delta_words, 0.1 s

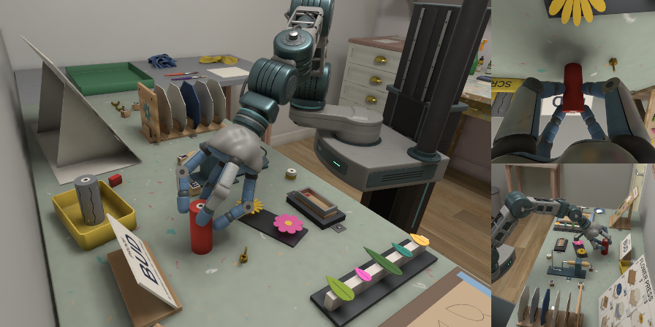R -58 337 442, -44 73 -53, 22 -49 -84, 44, tips 0 -32 157, 32 0 157, 0 31 157, -30 0 157. Camera 411, 2 48 88, 100 -4 0

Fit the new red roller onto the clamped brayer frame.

R up 1 close 20t500511495i483500493m500482493r515500493
